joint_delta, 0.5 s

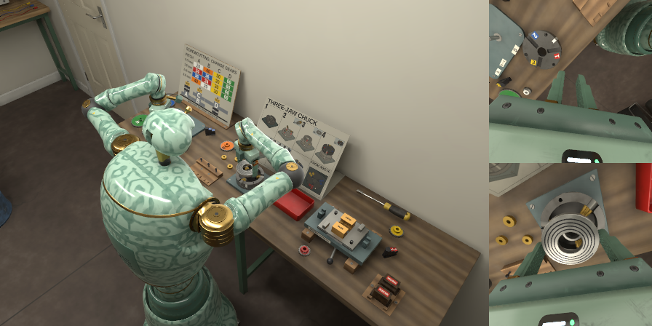R joints 98 10 -89 92 -127 110 54, 468 13 93, -1 0 -100, -15 -99 0, 93. L joints 97 88 -62 132 161 -139 40, 329 374 214, 0 0 -100, -87 -50 0, 22. Torso joints 271. Base. Camera -298 -771 1212, 49 51 -71, 70 -72 -3

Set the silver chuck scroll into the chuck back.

R474512487497485471500494 L500500500500500500501500 B500500500
